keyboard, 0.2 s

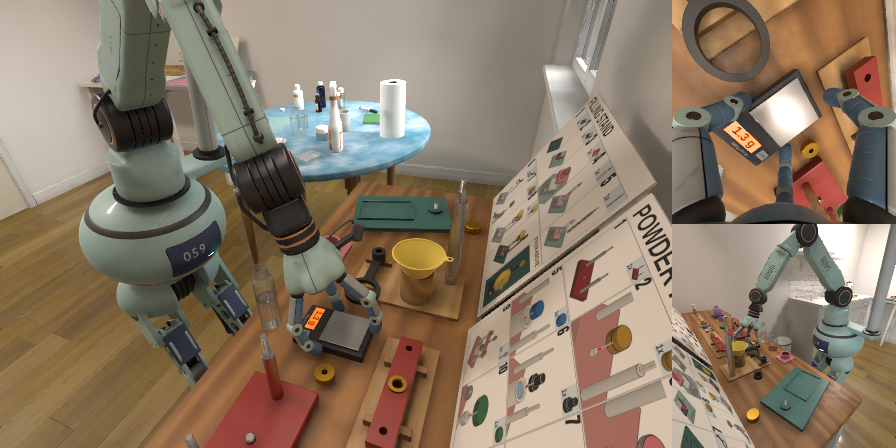R -19 436 407, 32 94 -14, 9 -17 -98, 88, tips 0 -49 147, 49 28 147, -43 27 147. Base. Camera 463, -3 53 85, 100 6 0

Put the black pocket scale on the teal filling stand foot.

> x15
